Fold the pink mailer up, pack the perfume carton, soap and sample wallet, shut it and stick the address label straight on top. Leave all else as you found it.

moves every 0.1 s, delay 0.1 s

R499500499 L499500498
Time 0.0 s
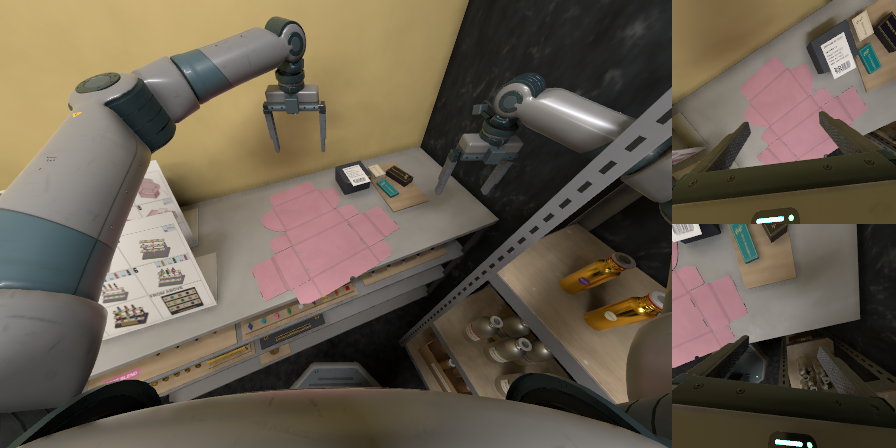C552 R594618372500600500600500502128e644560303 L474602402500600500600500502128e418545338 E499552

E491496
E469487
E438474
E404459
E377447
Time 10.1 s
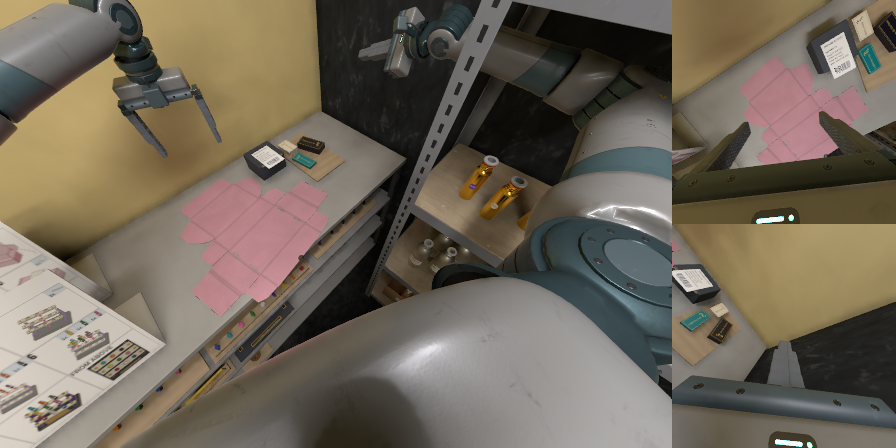C557 R520574444439541568525428565000e627554339 L404601375500600500590500544128e381543293 E474557

B463504453
B453505441
B448506435
B448506435
B453506440
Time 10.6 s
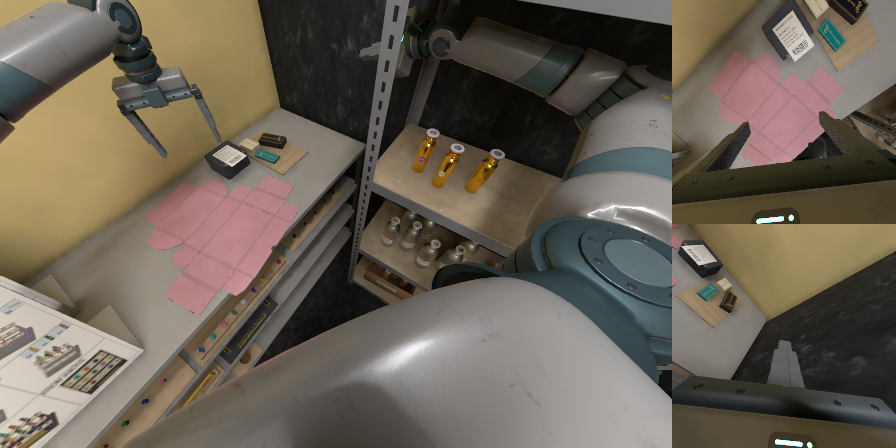C557 R520573444439540568525428565000e625554341 L404600375500600500590500544128e379543293 E474557

B462505450
B474503465
B488501482
B494503494
B491509498
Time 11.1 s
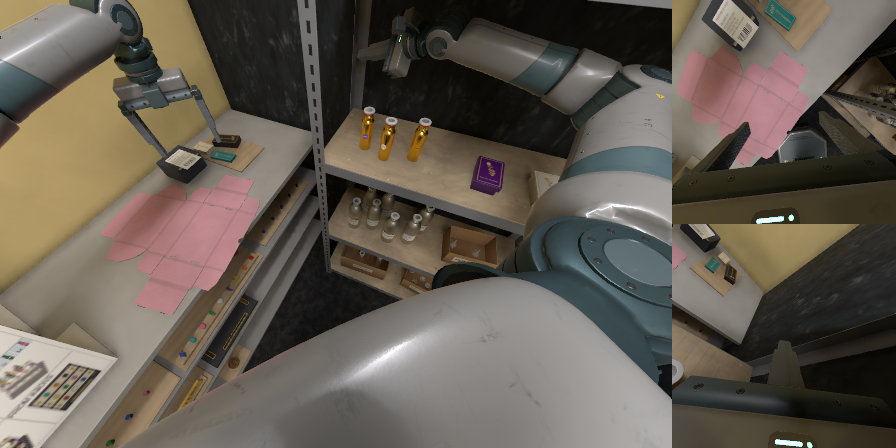C557 R519573445439540568525428565000e623554344 L403601376499600500590501544128e379544295 E474557

B482517496
B473526493
B464533491
R501497493501500500500 B458538490
R498500498 B455541489
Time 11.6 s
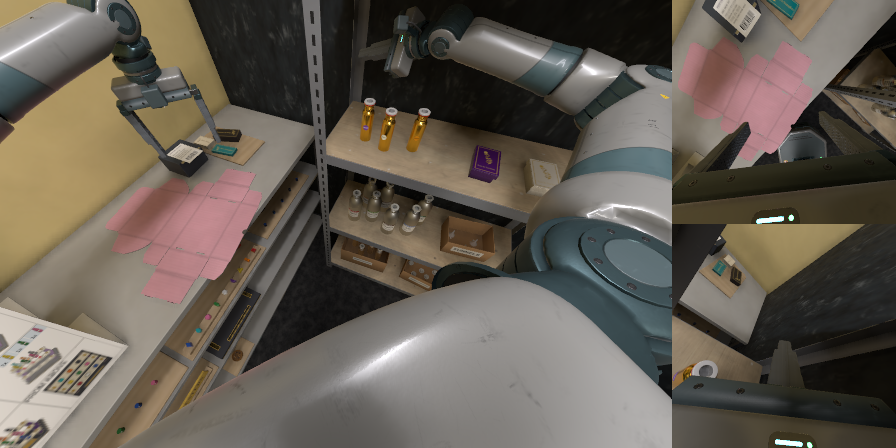C557 R520573443439540568525428565000e625554337 L404601374500600500590500544128e379543290 E474557

B453544488
B452546488
B452546488
B454544488
B457540489
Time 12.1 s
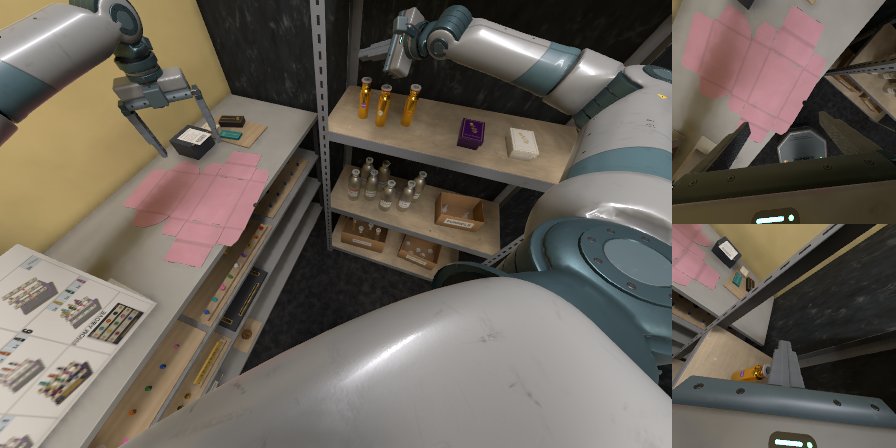C557 R520574444439540568525428565000e625554338 L404601375500600500590500544128e380543291 E474557

B462536490
B468530492
B476523494
B484515496
B493507498
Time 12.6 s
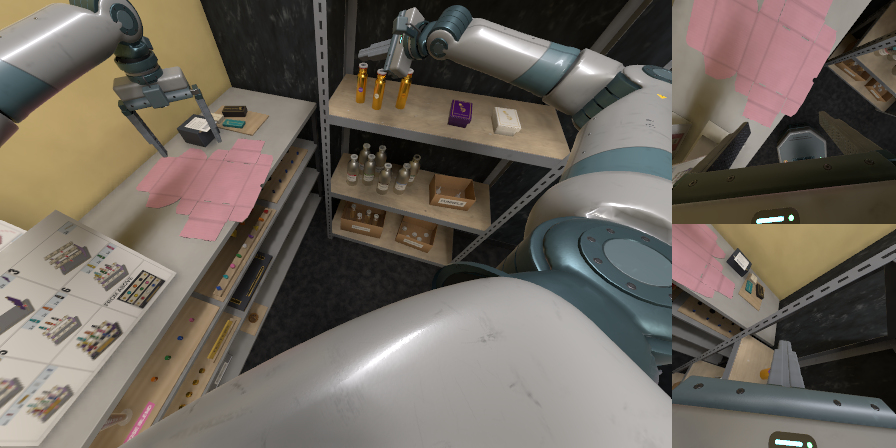C557 R520573445439540569525428565000e625554342 L404601376500600500590500544128e380544294 E474557

hold
hold
hold
hold
hold
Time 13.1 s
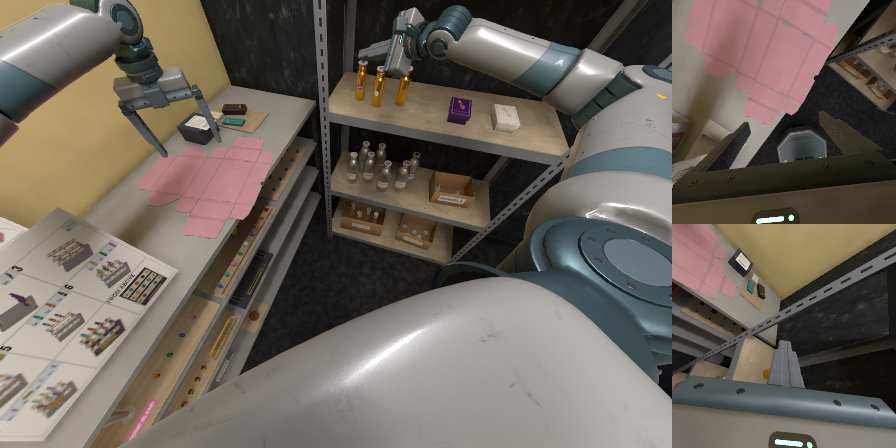C557 R520574444439541568525428565000e625554341 L404601375500600500590500544128e380543293 E474557

hold
hold
hold
R500499499 L499499498
R499493497e498494502 L499494497e502494502
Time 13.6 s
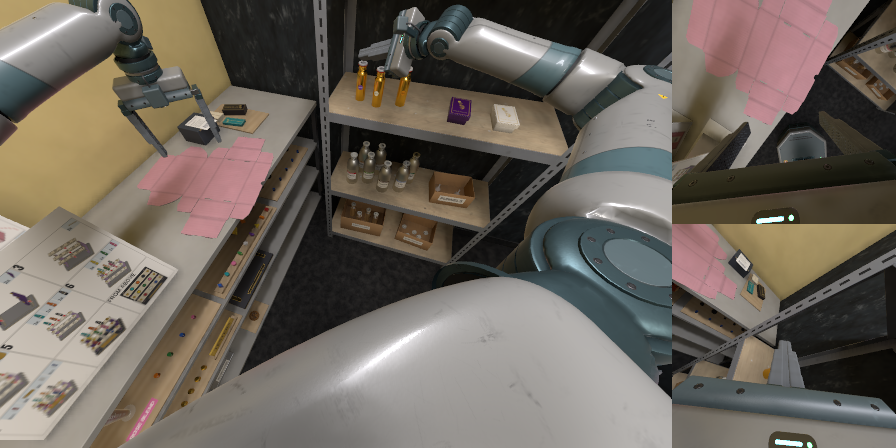C557 R520574444439540568525428565000e625554341 L404601375500600500590500544128e380543293 E474557

R499485497e498486502 L499486497e502486502
R499477497e497478502 L500478498e503478502
R500471498e497473503 L500472498e503472502
R500469498e497473503 L500470499e504472503
R500470499e497473503 L500470499e504472503
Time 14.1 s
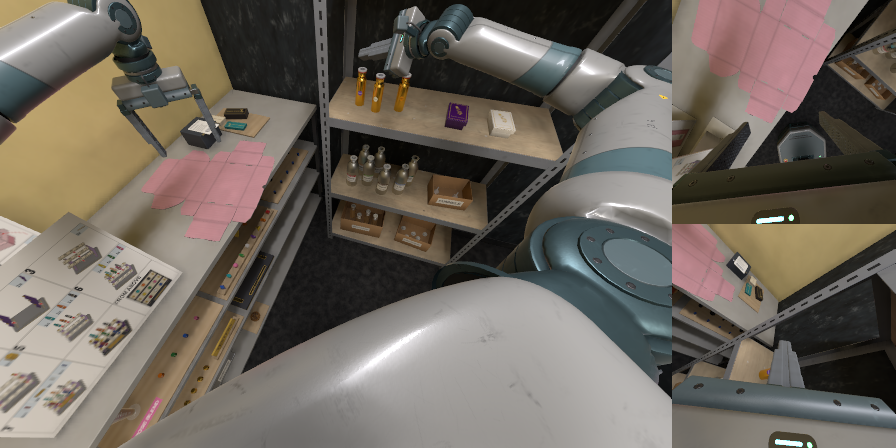C557 R520573444439540568525428565000e625553341 L404600375500600500590500544128e380541293 E474557

R499472498e497473503 L500472498e503473502
R499475498e497475503 L499476498e502475502
R499475498e497475502 L499476498e502475502
R499474498e497474502 L499475498e503474502
R499475498e497475503 L500476498e503475502
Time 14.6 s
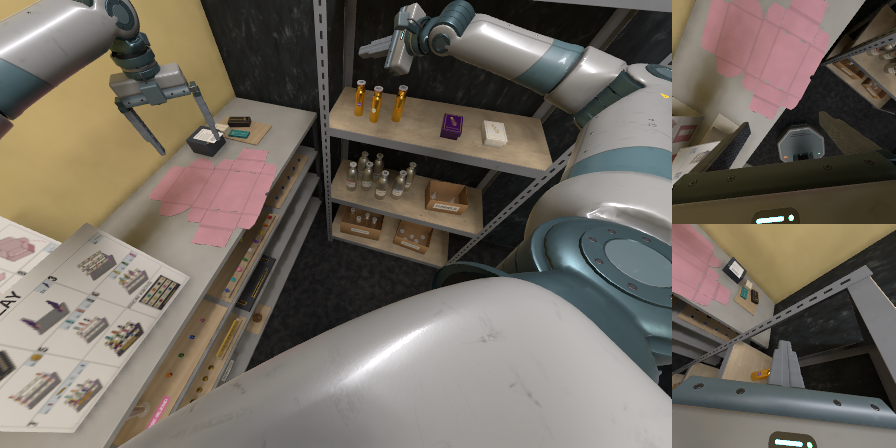C557 R520572444439540568525428565000e625554341 L404599375500600500590500544128e380543293 E474557

R499481498e497479502 L500481498e503479502
R500490498e498485502 Le502487502
hold
hold
L499500498
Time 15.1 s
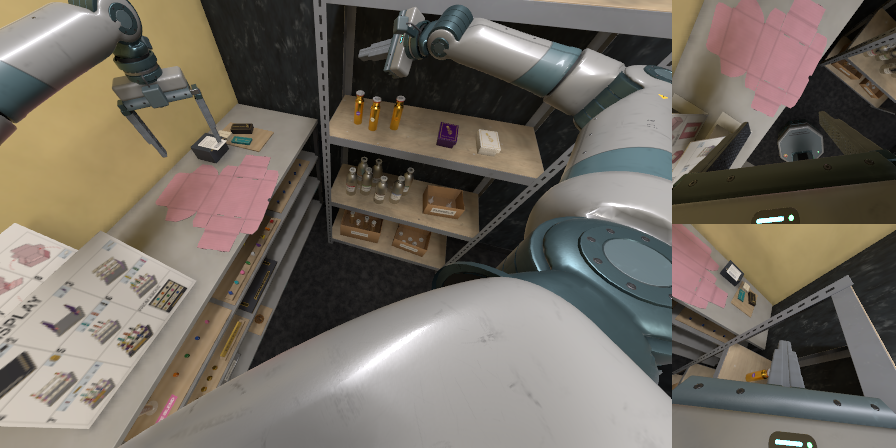C557 R520574444439540568525428565000e625554341 L404602375500600500590500544128e380544293 E474557

R499499498
hold
L500500497500500499460
L504503490500503494460
L508506481499506487460
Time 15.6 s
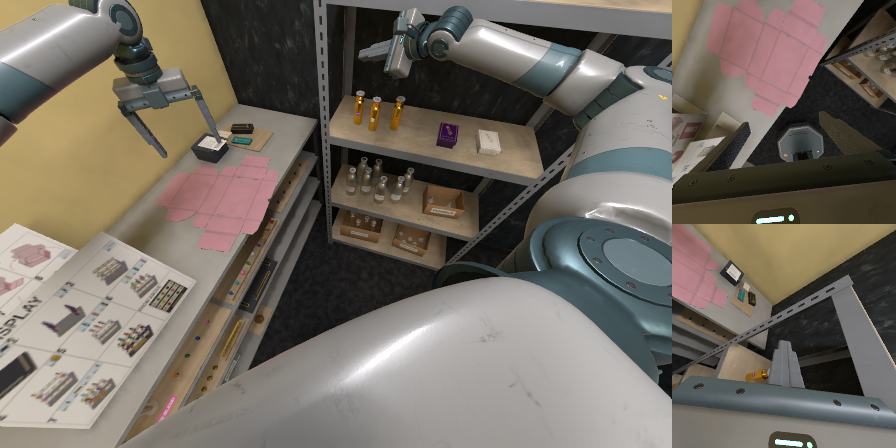C557 R520574444439540568525428565000e625554341 L404601375501600500590500544111e379544293 E474557

L515511469498513478460
L522515461497519471460
L529518456498525469460
L534519454499528470460
L538520453501531473480e490539485
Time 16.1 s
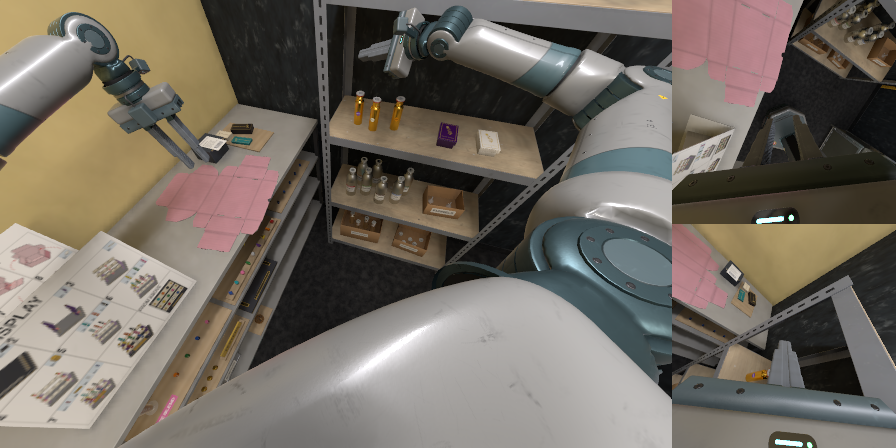C557 R520574444439540568525428565000e625554341 L412606363531595494593471524020e370555285 E474557

R501501497 L540522452504534476500e494538487
R499508487502498501500 L540523452507535479500e497537488
R496519474504494502500 L539524453510536481500e500536490
R492536459505490505500 L538525454513536484500
R490549449505486507500 L538527456516537487500
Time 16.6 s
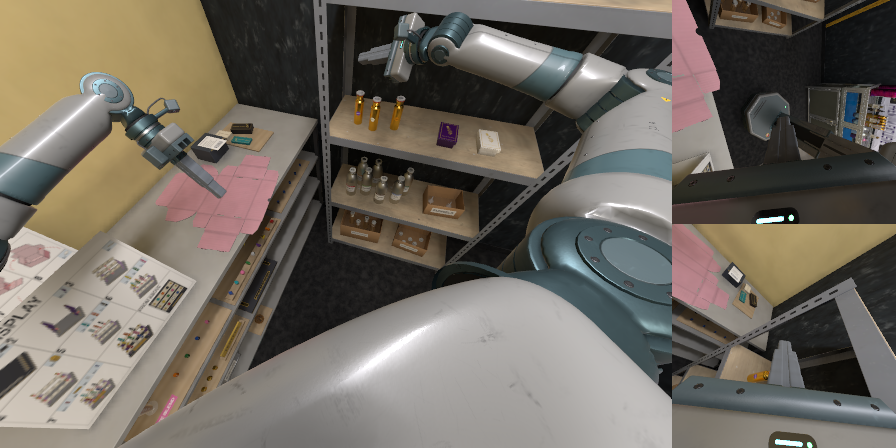C557 R519578439436538567524427564000e629556337 L431617340556579475574439470000e366575276 E474557

R488559443504484509500 L538529459519536489500
R487563441502483511500 L539530462520535491500
R488565440498483510500 L540532465523533494500
R489565440495485508500 L542533467525532495500
R492565438491487504500 L545535470527531497500
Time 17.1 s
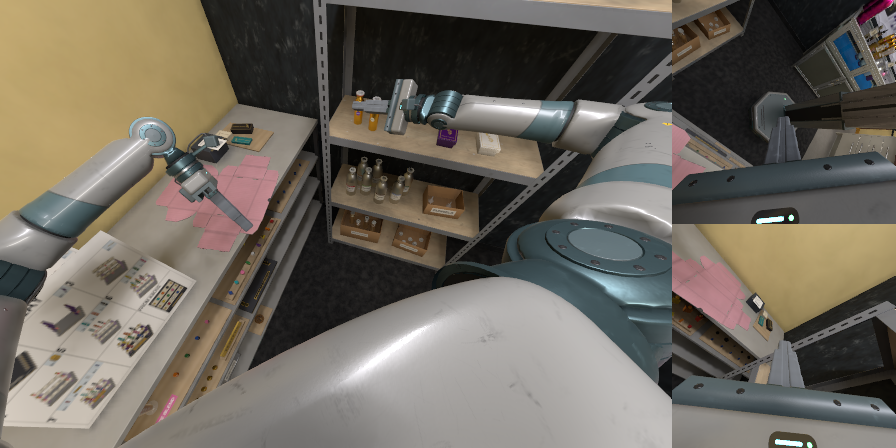C557 R514604415417525550518428567000e635563330 L448630324551581470535449422000e368589272 E474557

R495566435487490500500 L549537471529529499500
R499565434483492495500 L554539473531527502500e515524501
R504564433480495491500 L559540474531524504500
R508562433477498487500 L563539476528519506500
R513560431476501484500 L565538477524514508500
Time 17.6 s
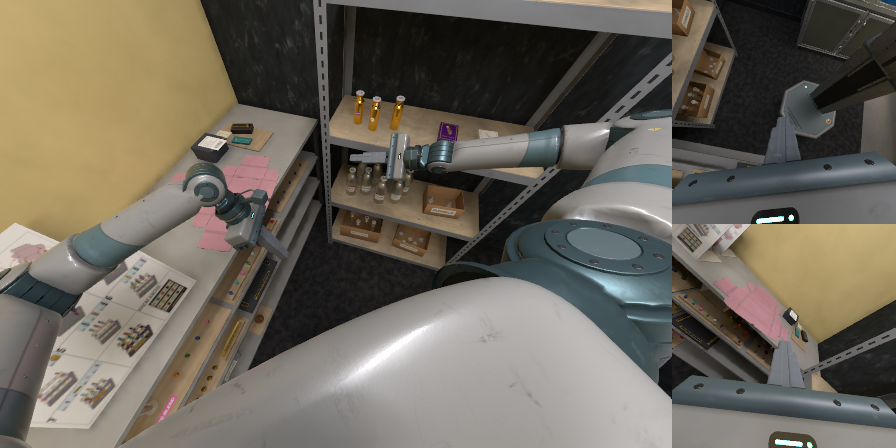C557 R514632388414538533507445583000e636563329 L472647312539591490496490401000e377601274 E474557

R518559430475503480500 L565537476517507512500
R522558428474505477500 L565536475511501515500
R525557427474505475500 L565536472503494519500
R527556427474504474500 L563537469498490521500
R524548438478502477500 L553532470495489519500e593512528
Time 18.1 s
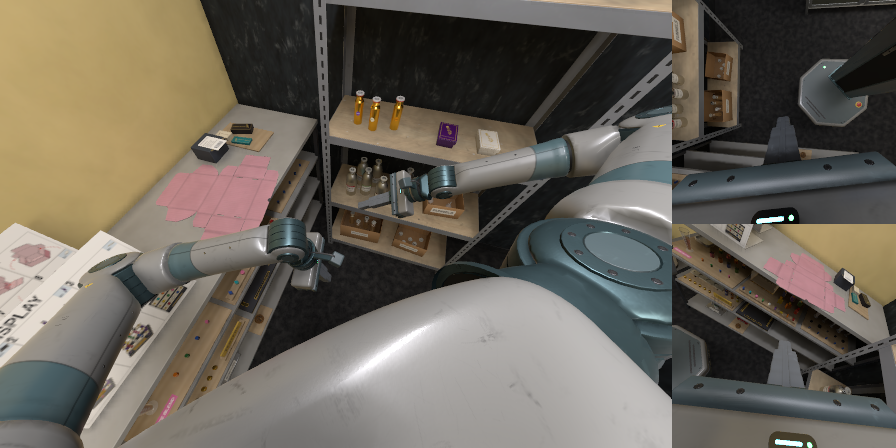C557 R523655361430569518502476597000e637561328 L498662303521598505488508401000e401612285 E474557

R518539451482500481500 L539525473495491515500e572503520
R509524470489499488500 L521515483496494509500e542497512
L508508490498497504500
R499503495
L499501498
